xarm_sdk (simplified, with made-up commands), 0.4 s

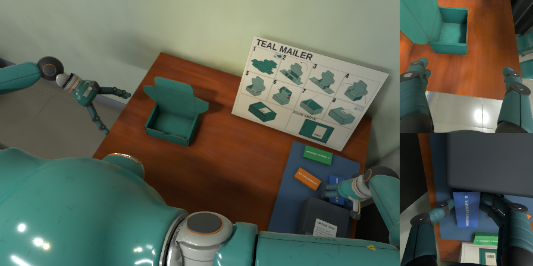R 375 -587 776, 8 1 -100, -14 99 0, 47, tips 0 -31 146, 12 36 147, -12 31 147. L 381 200 865, 2 -71 -70, -100 -3 1, 126, tips 0 78 144, 12 -77 145, -12 -76 145. Base. Camera 22 -250 1644, 43 17 -89, 34 -94 -1
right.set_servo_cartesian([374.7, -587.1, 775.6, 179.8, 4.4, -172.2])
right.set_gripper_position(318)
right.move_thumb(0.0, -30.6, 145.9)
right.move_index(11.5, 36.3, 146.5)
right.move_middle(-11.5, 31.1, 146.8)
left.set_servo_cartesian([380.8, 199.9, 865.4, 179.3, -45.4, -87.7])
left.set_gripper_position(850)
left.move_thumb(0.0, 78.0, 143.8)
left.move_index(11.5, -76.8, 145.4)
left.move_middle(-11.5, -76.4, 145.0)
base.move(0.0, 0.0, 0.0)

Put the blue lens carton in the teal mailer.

right.set_servo_cartesian([374.3, -587.7, 775.4, 180.1, 4.4, -172.2])
right.set_gripper_position(191)
right.move_thumb(0.0, -21.0, 143.1)
right.move_index(11.5, 29.6, 145.8)
right.move_middle(-11.5, 20.6, 144.4)
left.set_servo_cartesian([380.8, 199.6, 865.1, 179.3, -45.4, -87.6])
left.move_thumb(0.0, 78.2, 143.6)
left.move_index(11.5, -78.0, 144.7)
left.move_middle(-11.5, -76.8, 144.9)
